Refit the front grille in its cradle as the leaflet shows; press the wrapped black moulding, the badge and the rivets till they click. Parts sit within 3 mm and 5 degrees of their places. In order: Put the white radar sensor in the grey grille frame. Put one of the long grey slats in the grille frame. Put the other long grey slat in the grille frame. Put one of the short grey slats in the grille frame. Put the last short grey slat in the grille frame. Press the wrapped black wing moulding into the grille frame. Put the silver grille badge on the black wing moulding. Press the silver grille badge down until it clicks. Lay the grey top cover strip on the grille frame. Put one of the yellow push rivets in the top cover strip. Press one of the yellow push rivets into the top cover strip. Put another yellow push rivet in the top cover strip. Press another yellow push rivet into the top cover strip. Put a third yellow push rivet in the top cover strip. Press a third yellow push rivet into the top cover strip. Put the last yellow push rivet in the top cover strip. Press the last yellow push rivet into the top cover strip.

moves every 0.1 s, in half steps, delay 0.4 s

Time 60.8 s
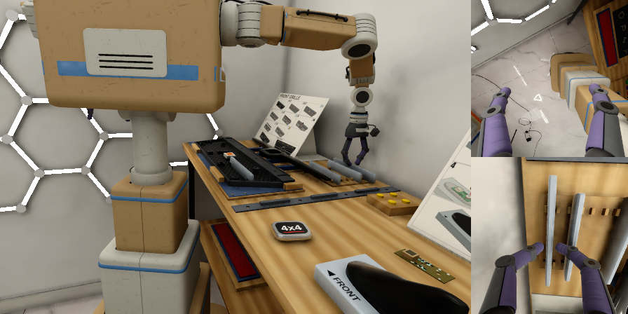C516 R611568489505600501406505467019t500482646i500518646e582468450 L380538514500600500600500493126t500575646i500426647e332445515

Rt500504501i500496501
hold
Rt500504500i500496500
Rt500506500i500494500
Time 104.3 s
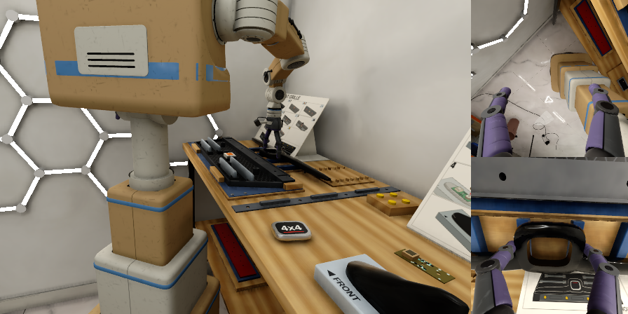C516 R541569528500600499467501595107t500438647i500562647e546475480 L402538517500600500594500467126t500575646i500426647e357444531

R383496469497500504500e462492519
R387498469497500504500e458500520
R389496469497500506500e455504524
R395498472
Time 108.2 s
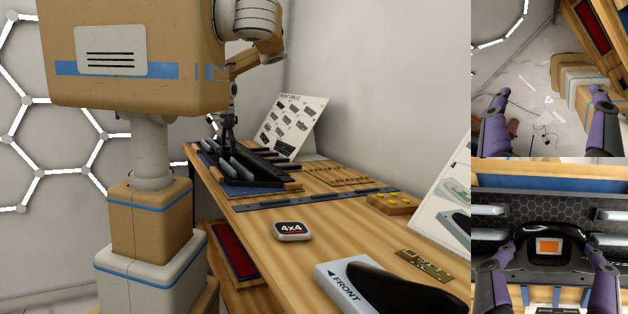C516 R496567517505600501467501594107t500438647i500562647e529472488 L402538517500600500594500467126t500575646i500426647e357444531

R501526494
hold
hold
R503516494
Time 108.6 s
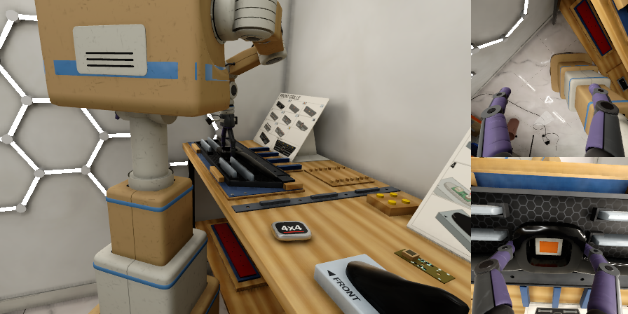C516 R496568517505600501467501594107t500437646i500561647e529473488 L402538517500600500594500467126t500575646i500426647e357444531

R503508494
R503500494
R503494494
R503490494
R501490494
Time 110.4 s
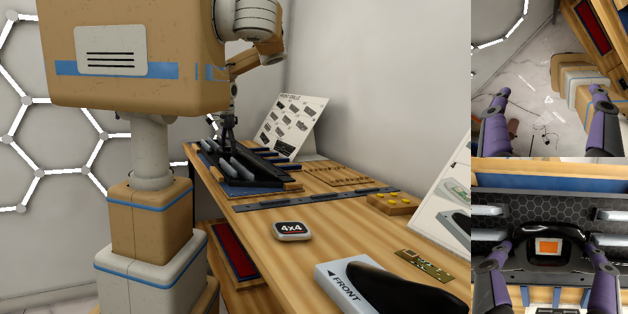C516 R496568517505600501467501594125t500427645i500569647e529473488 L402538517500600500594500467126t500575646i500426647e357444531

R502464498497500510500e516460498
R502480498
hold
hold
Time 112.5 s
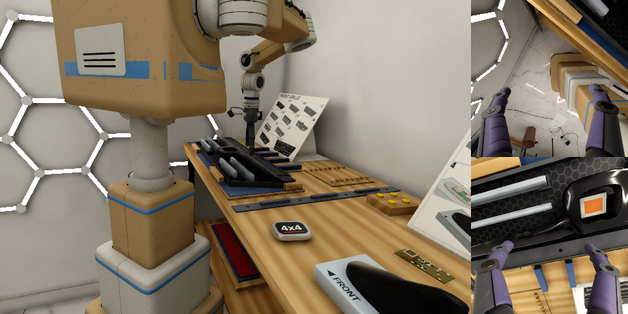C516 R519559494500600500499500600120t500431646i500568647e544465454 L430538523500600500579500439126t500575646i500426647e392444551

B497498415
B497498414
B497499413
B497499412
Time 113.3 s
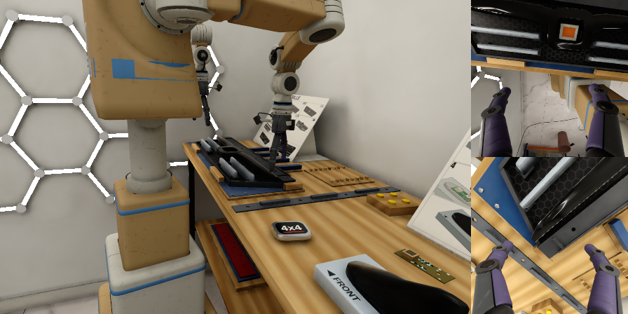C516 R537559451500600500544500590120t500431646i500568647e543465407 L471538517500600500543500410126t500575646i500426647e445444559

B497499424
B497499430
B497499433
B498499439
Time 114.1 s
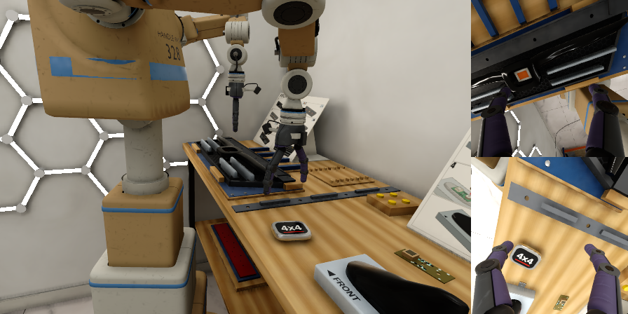C516 R533559404500600500580500561120t500431646i500568647e516465360 L504538493500600500498500400126t500575646i500426647e503444540

B499499471
B499500479
B500500486
hold
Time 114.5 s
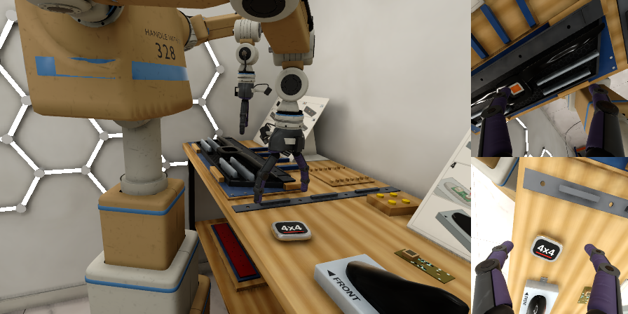C516 R529559393500600500586500551120t500431646i500568647e508465352 L510538484500600500486500401126t500575646i500426647e514444532

hold
hold
hold
hold
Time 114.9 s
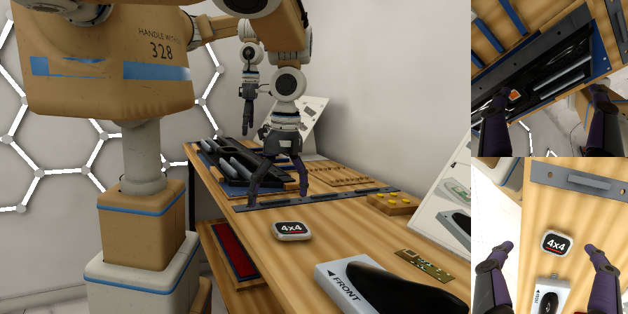C516 R527559387500600500589500546120t500431646i500568647e502465347 L513538480500600500481500402126t500575646i500426647e521444526

R507498491500514500500t500505500i500496500
R520498485500528500500t500508501i500498500
R531504478500540500500t500513503i500480503
R535510477502544498500t500502500i500497500
R524522483502532498500t500499499i500498499
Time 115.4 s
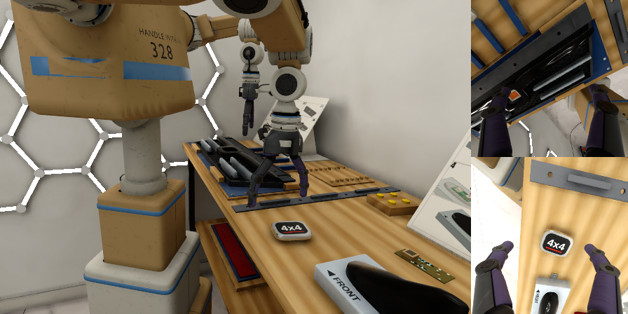C516 R527559388500600500589500545120t500431646i500568647e502465347 L513538480500600500481500402126t500575646i500426647e521444527

R509530491500516498500t500497498i500502498
R499522496t500501499
R498510498t500507501i500489501
R498502498500500500500t500528500i500461497
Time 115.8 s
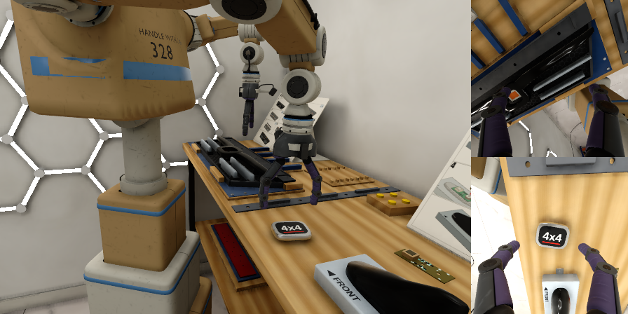C516 R533560384500600500598500522098t500442648i500556649e502467347 L513538480500600500481500402126t500575646i500426647e521444527

Rt500509501i500488501
Rt500493499i500512499
hold
hold
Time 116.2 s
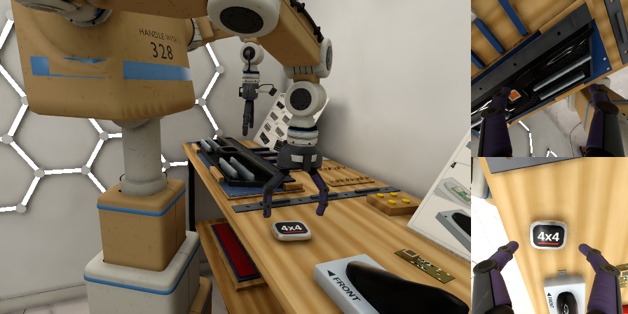C516 R535565383500600500599500514099t500441646i500556647e502471348 L513538480500600500481500402126t500575646i500426647e521444527

Ri500506499
hold
hold
hold
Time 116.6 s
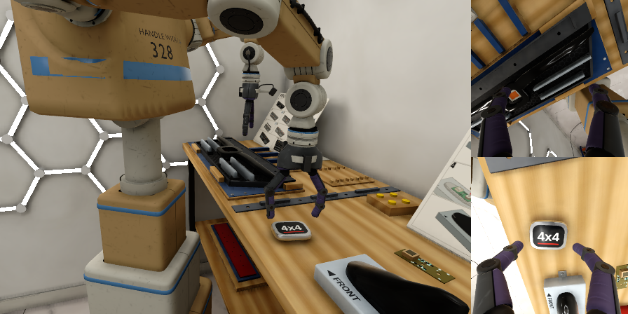C516 R535566383500600500599500514095t500443646i500554648e502471348 L513538480500600500481500402126t500575646i500426647e521444527

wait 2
R494520501
R492542503
R492548503
R496540501
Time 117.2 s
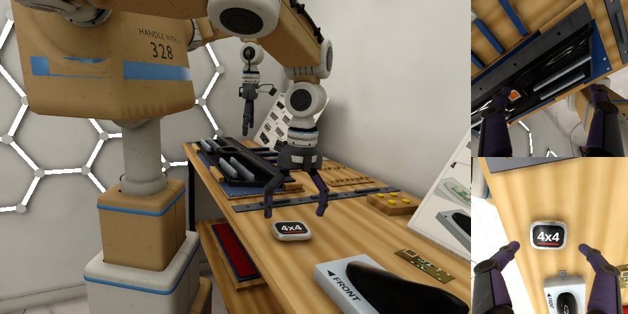C516 R535566383500600500599500514099t500442646i500557647e502471348 L513538480500600500481500402126t500575646i500426647e521444527

R496520499
hold
R498498498
R498498498
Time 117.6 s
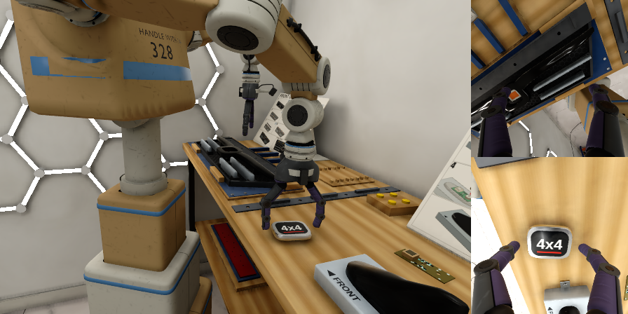C516 R534575384500600500599500514099t500442646i500557647e502477351 L513538480500600500481500402126t500575646i500426647e521444527

Rt500506500i500496500
hold
Ri500496500
Ri500496500
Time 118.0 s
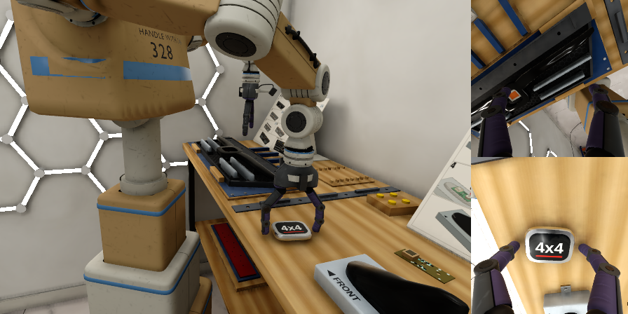C516 R534576384500600500599500514099t500442646i500557647e501478351 L513538480500600500481500402126t500575646i500426647e521444527

Ri500496500
Rt500501500i500496500
Rt500503500i500495500
Rt500503500i500495500
Rt500503500i500495500
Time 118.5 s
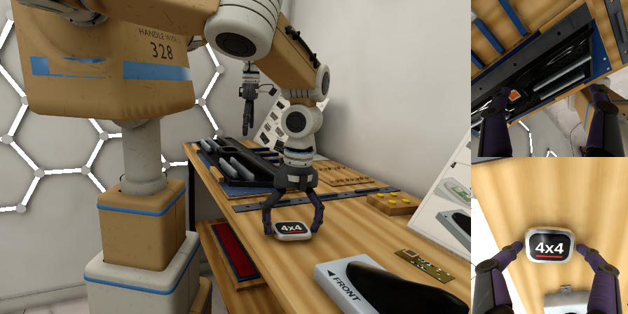C516 R534576383500600500599500514087t500448646i500551647e501478351 L513538480500600500481500402126t500575646i500426647e521444527

Rt500503500i500495500
Rt500499500i500499500
Rt500518499i500472496
Rt500538492i500447482
Rt500551484i500433467
hold
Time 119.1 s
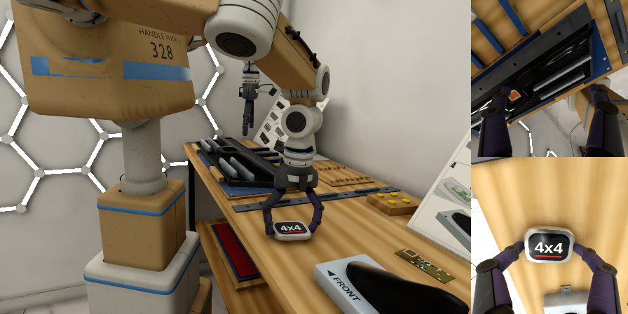C516 R534576383500600500599500514080t500450646i500547647e501478351 L513538480500600500481500402126t500575646i500426647e521444527

Rt500553481i500433464
hold
Rt500552482
hold
R498494498
R498478498
R496456499e505472493
R496436499e502456486
R496428499e502452488
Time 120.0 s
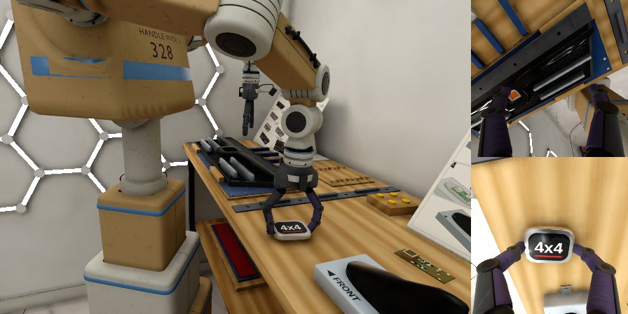C516 R534576383500600500599500514074t500453646i500544646e501478351 L513538480500600500481500402126t500575646i500426647e521444527

R498436498
R498452498
R496474499
R496490499
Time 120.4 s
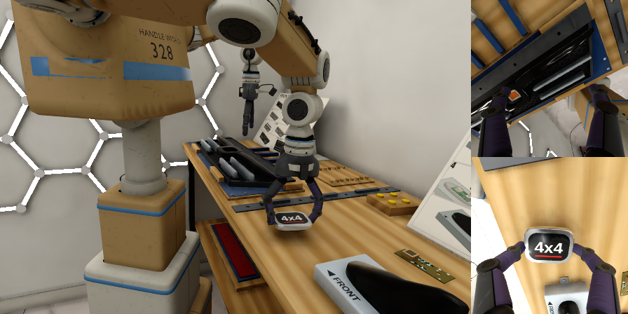C516 R534566384500600500599500514074t500453646i500544646e502470347 L513538480500600500481500402126t500575646i500426647e521444527

hold
hold
B500500501
B500500506
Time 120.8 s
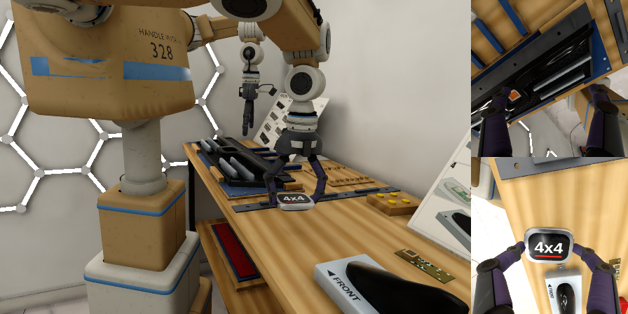C516 R534558383500600500599500514074t500453646i500544646e502466346 L513538480500600500481500402126t500575646i500426647e521444527

B500500514
B500500522
B500500530
B500500537
B500500543
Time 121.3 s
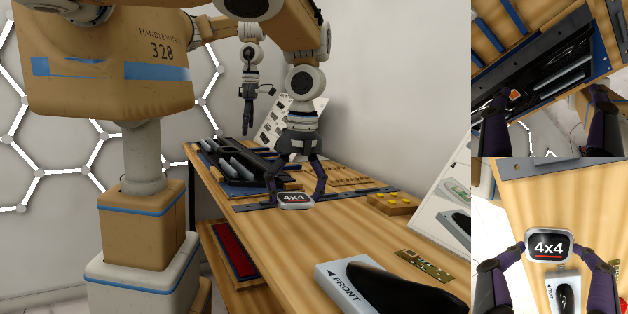C516 R534558384500600500599500516074t500453646i500544646e503466347 L513538481500600500482500402126t500575646i500426647e520444527

B500500550
B500500557
B500499562
B500499567
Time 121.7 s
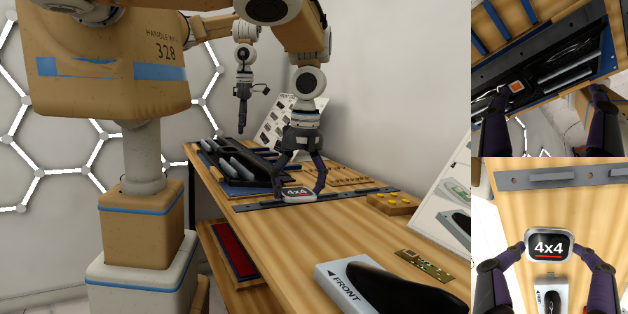C516 R538558394500600500597500525074t500453646i500544646e509466353 L507538488500600500491500400126t500575646i500426647e512444534

B500500572
B500500576
B500500579
B500500582
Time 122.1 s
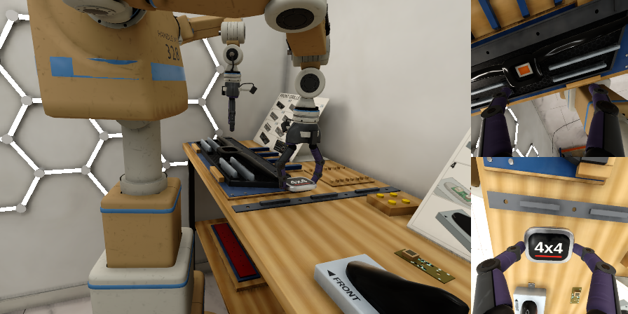C516 R543558411500600500591500541074t500453646i500544646e521466365 L496538498500600500508500400126t500575646i500426647e494444544

B500500584
B499500587
B499500586
B500500586
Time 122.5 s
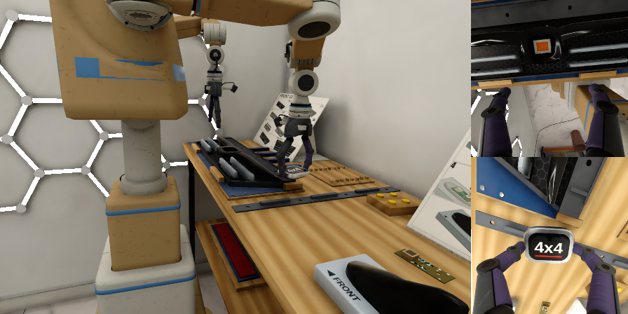C516 R544558435500600500580500560074t500453646i500544646e533466384 L479538510500600500530500405126t500575646i500426647e467444553

B500499587
B500499585
B500500582
B500500579
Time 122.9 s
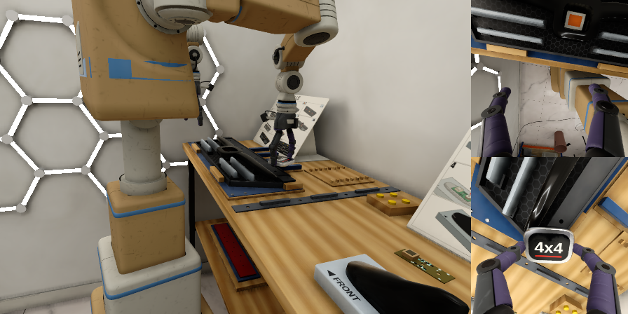C516 R539558461500600500562500578074t500453646i500544646e540466409 L458538517500600500553499415126t500575646i500426647e435444556

B500500575
B500500571
B500500567
B500499562
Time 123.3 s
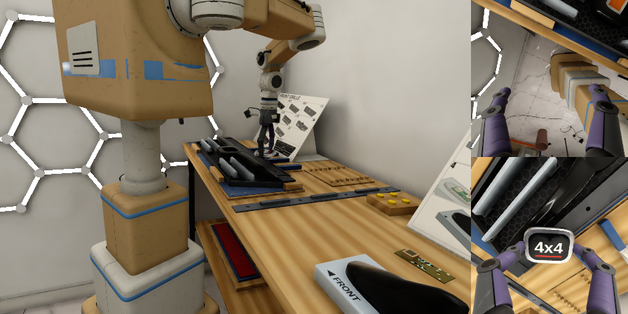C516 R526558487500600500538500592074t500453646i500544646e542466441 L433538519500600500574499433126t500575646i500426647e397444549

B500499556
B500500551
B500500544
B500500537
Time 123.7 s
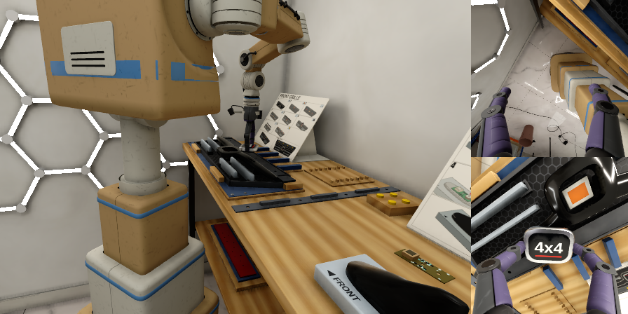C516 R515558502500600500521500598074t500453646i500544646e539466457 L417538517500600500585499447126t500575646i500426647e378444541

B500500529
B500500522
B500500515
hold
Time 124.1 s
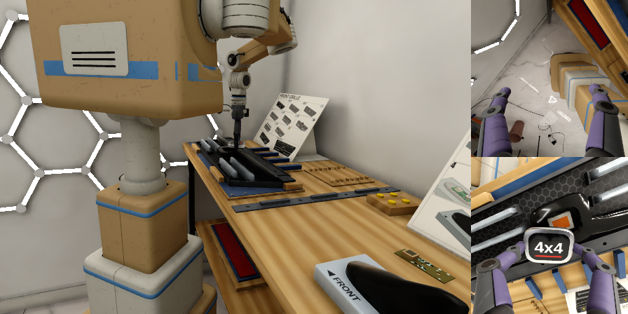C516 R503558512500600500507500600074t500453646i500544646e533466472 L405538513500600500592499460126t500575646i500426647e362444531

hold
hold
R502498498500484500500
R500496498500466500500
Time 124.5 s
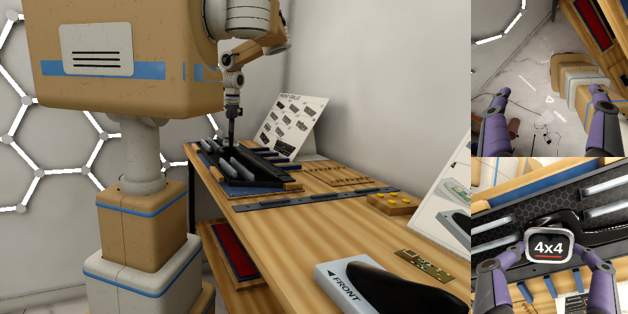C516 R498558516500600500501500600074t500453646i500544646e530466478 L400538510500600500594500466126t500575646i500426647e355444525

R500496498500448500500
R499498496500436500500
R500498498500430500500
R502498498500426500500
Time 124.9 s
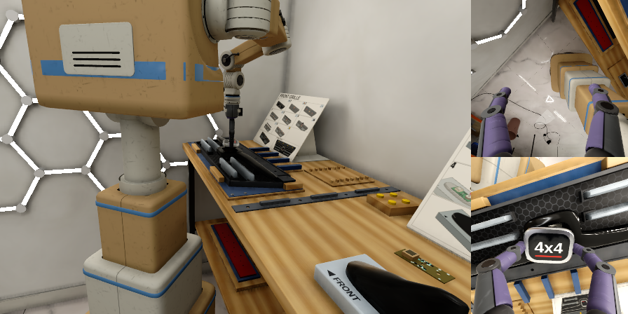C516 R499558516500600500494500600074t500453646i500544646e530466478 L400538510500600500594500466126t500575646i500426647e355444525

R500496498500426502500e492480503
R500496498500424502500
R502496498500426500500
R500498498500426500500
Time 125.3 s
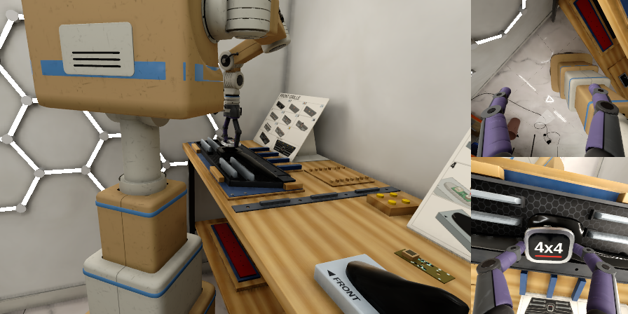C516 R498558516500600500450500586074t500453646i500544646e529464479 L400538510500600500594500465126t500575646i500426647e355444525

R500498498502424500500
R500496498500426500500
R502496498500426500500
R502496498500426500500
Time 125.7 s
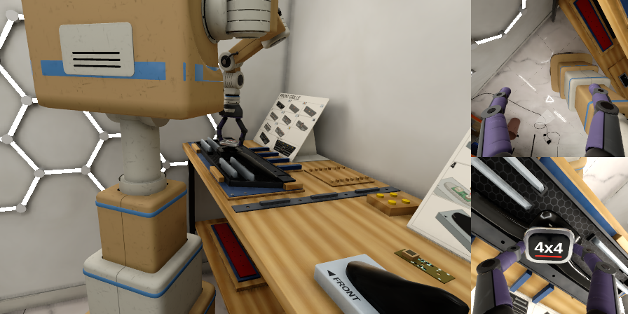C516 R498558516500600500412500547074t500453646i500544646e527460479 L400538510500600500594500465126t500575646i500426647e355444525

R499498496500424500500
R500498498500424500500e498500502
R500496500500426500500
R502498500500424500500e502506502
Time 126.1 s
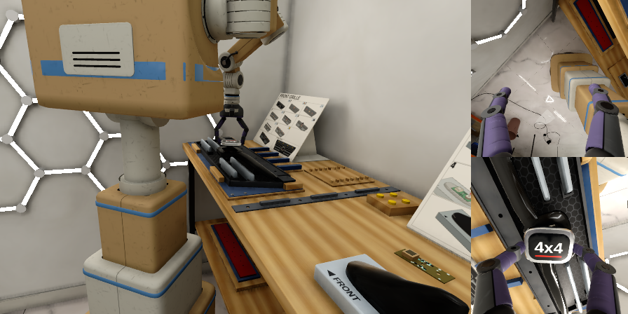C516 R498558516500600500400500495074t500453646i500544646e526457479 L400538511500600500594500465126t500575646i500426647e355444525

R502498498500424500500
R501498496500426500500e500504500
R500496498502424500500
R500496498502424502500e502504500
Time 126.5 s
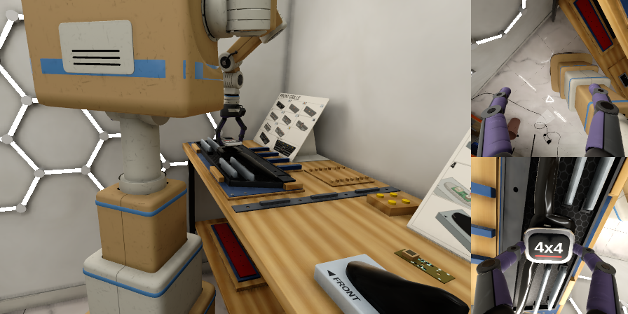C516 R498558517500600500418500443074t500453646i500544646e524456480 L400538510500600500594500465126t500575646i500426647e355444525

R500496498500426502500
R502500498500426500500e496500501
R500500498500428500500e496504501
R500498498500432500500
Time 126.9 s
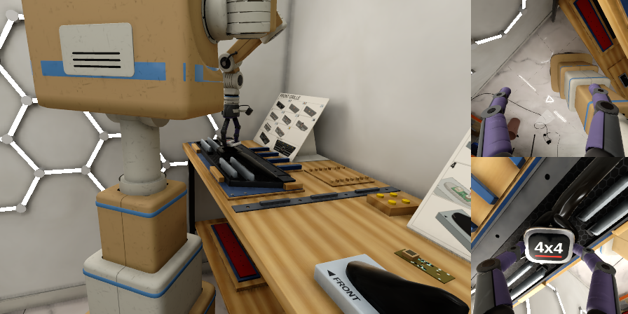C516 R498558517500600500466500406074t500453646i500544646e525456480 L400538511500600500594500466126t500575646i500426647e355444525

R502500498500448500500e498510502
R502508498500466500500
R502510498502482500500
hold
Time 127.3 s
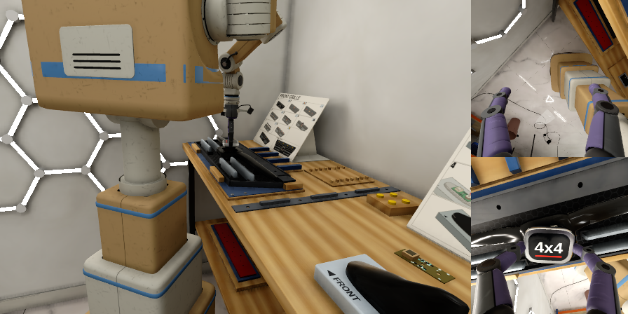C516 R498558517499600500512500401074t500453646i500544646e524456480 L400538510500600500594500466126t500575646i500426647e355445525

R501500496500500500500
R501498496
hold
hold
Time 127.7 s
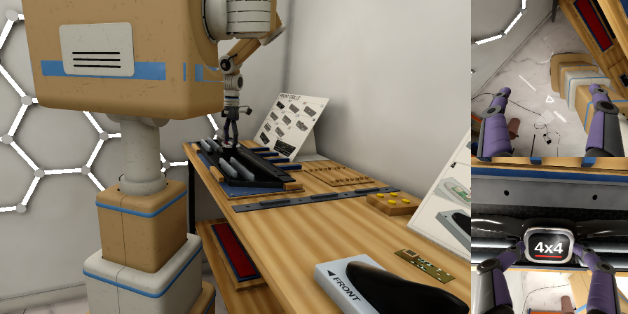C516 R498560517500600500534500406074t500453646i500544646e524457480 L400538511500600500594500465126t500575646i500426647e355444525

hold
hold
R499498496
hold
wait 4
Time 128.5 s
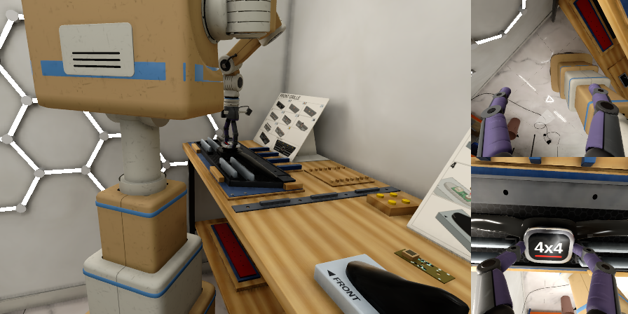C516 R498560517500600500533500406074t500453646i500544646e524458480 L400538511500600500594500465126t500575646i500426647e355444525

hold
R500500498
R500504498
R499506496
R501506496
R502506498
R502506498
hold
